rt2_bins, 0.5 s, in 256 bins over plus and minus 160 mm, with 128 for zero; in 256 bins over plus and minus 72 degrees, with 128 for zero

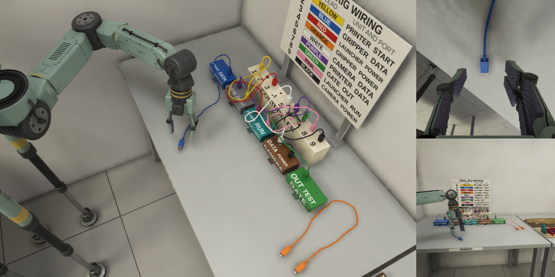R 643 -46 64, -11 -18 -98, 85 -52 0, 60. Base. Camera 523 -655 896, 19 54 -82, 94 -33 0

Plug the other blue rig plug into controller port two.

0 129 128 99 128 128 128 179 128 128 128
